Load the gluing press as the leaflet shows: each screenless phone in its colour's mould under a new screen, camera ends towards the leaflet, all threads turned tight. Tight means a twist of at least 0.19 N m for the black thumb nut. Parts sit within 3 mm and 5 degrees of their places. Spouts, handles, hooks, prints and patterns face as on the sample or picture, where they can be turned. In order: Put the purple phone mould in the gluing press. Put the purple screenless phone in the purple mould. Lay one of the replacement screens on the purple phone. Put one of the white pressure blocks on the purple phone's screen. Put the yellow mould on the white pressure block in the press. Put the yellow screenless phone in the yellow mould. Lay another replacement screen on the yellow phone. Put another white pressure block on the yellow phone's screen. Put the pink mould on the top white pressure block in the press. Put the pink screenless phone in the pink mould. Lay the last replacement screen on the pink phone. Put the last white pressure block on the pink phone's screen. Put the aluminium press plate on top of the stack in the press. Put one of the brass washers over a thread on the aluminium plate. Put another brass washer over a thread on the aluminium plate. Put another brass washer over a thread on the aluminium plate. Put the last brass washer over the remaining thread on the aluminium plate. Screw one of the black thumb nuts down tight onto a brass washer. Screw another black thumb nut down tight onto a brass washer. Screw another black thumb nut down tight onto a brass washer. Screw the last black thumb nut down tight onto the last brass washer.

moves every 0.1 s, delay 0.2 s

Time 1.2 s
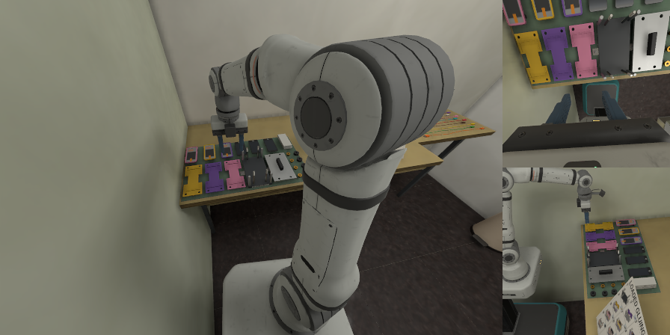C545 R484601372500600500599500516055e521517290

R509522520
R506512511501499500500
hold
R501500501
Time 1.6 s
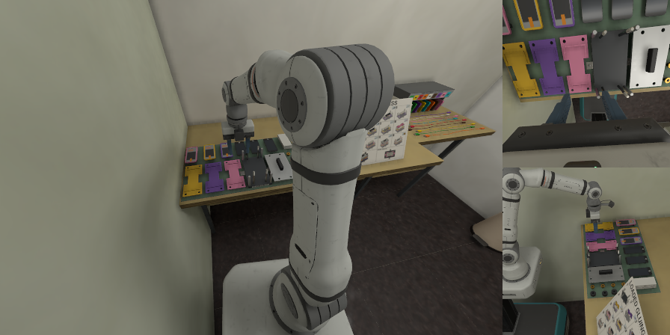C545 R488611380500600499598500518055e520520299

hold
hold
R493500500
R486499500
R482499500
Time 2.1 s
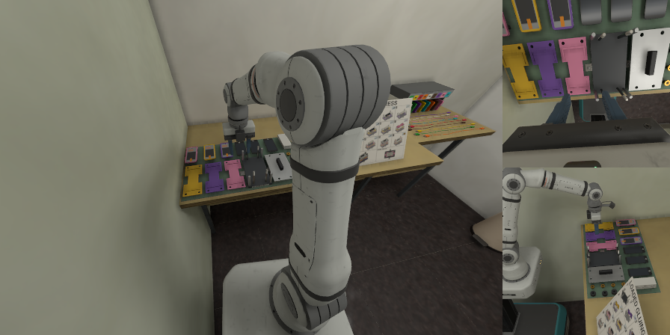C545 R488611381500600500598500518055e519520299

R482500500
R481500500
R481500500
R481500500
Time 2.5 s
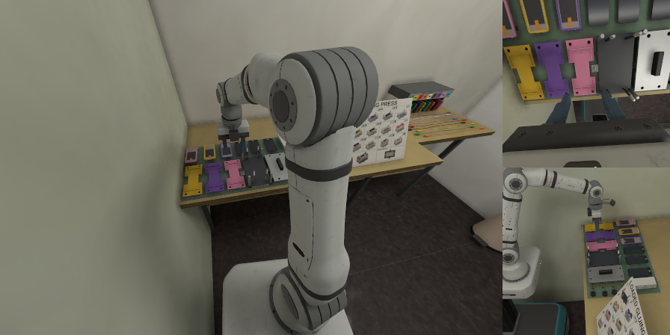C545 R481611381500600500598500518055e516521301

R481500500
R479501500
R476503500500499500500
R470513500
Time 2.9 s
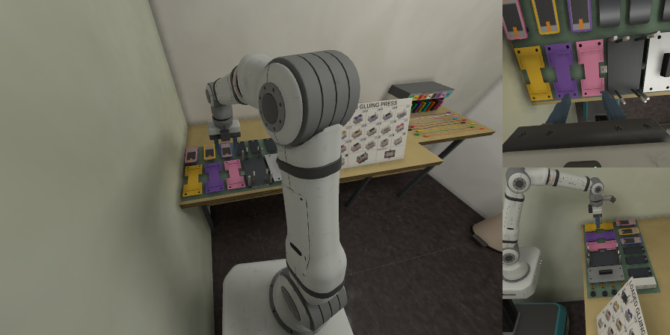C545 R473611381500600500598500518055e513522303

R466525500
R470539501
R478547501
R487550500
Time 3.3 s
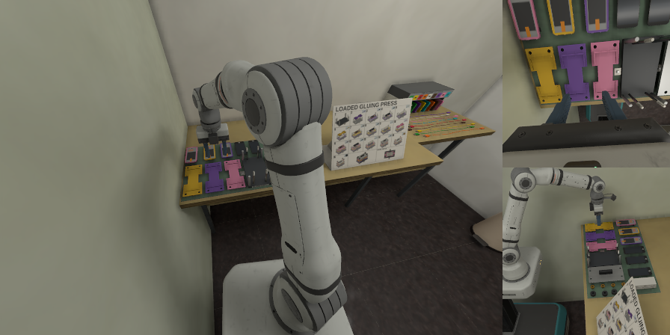C545 R461618381500600500598500519055e506526308

R493548500
R497538499
R499526500
R500513500
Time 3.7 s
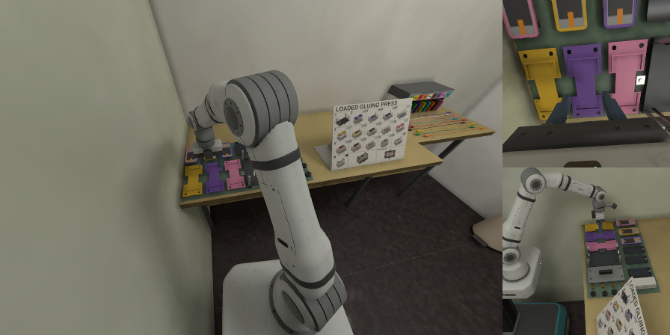C545 R456637381500600500598500519055e500532315

hold
hold
hold
hold
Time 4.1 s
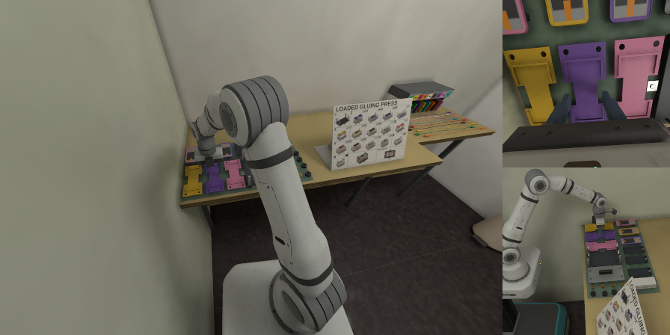C545 R456643381500600500598500519055e499533316

R500506500
R500512499
R500514499
R500510500
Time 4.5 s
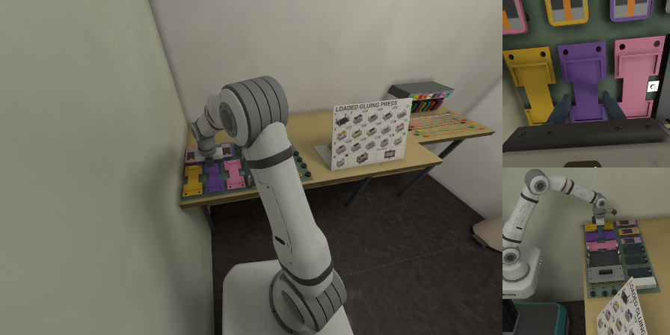C545 R456645381500600500598500519055e498534317

R500505500
hold
hold
R500499499500500500482
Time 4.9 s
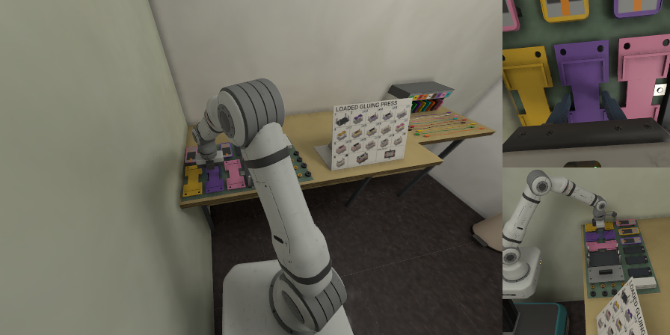C545 R456647381500600500598500519055e498535318

hold
R500500500
hold
R500499500
R500492500
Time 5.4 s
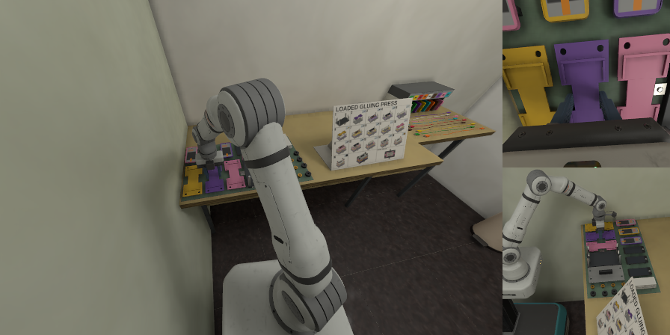C545 R456647381500600500598500519045e498535318

R502482500
R506468501
R512459502
R522457505
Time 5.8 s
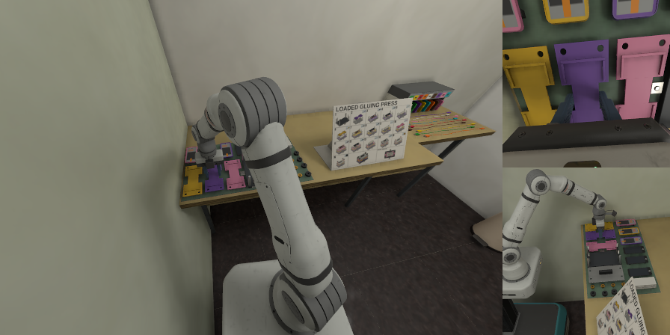C545 R456643381500600500598500519045e500532315

R533461507
R543471509
R549481509
R551491510
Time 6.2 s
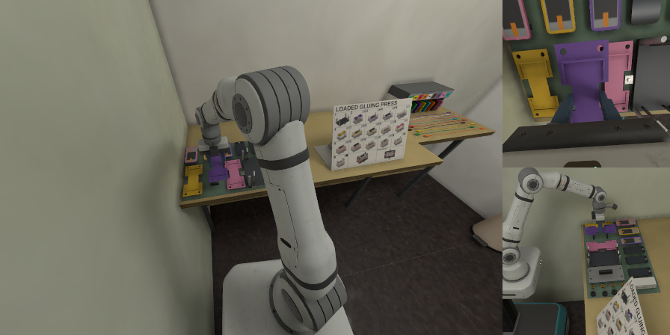C545 R466627383500600500598500519045e509526310

R551497511
R546499510
R541500508
R537501507
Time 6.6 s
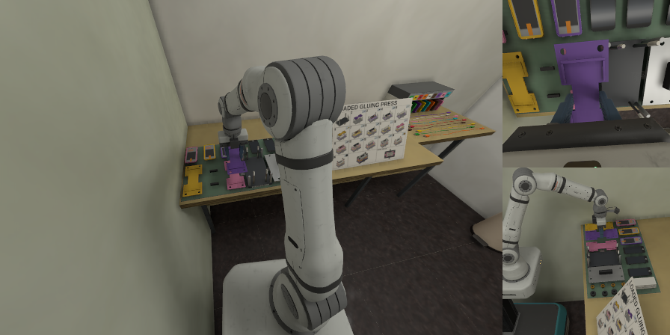C545 R487623387500600500598500519045e517524309

R534502507501500499500
R528504506
R520506504
R511505502
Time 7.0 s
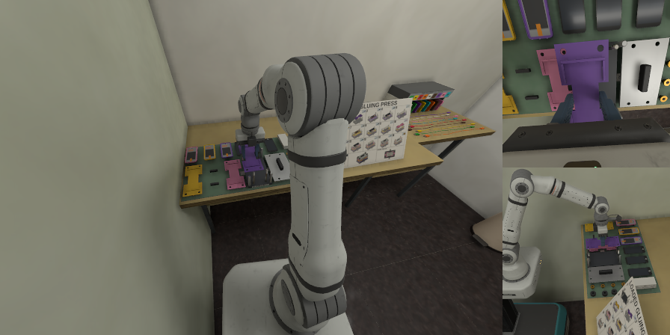C545 R501624390500600500598500519045e522523309

hold
hold
hold
hold
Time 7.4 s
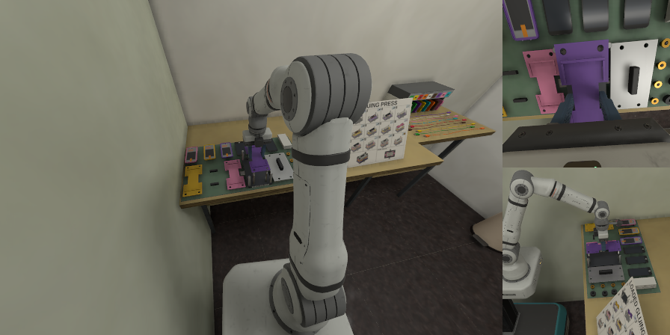C545 R505626391500600500598499519045e523524310

R500503500
R500508499
R500514499
R500518500
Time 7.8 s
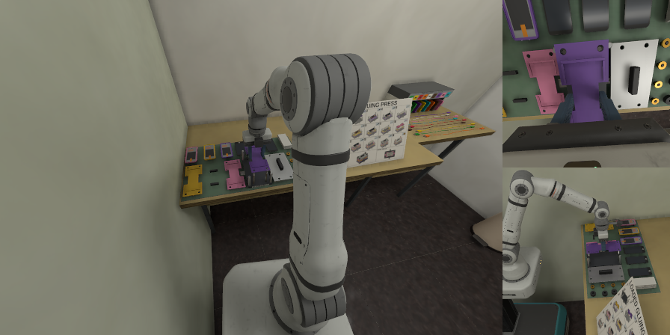C545 R505627391500600500598499519045e522524310

R500525500
R500532500
R500533500
R500529500
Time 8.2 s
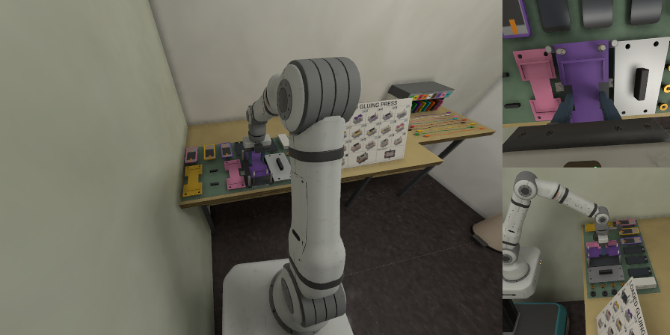C545 R505637391500600500598499519045e521526315

R500521499
R500513500500500500500
hold
R500501500
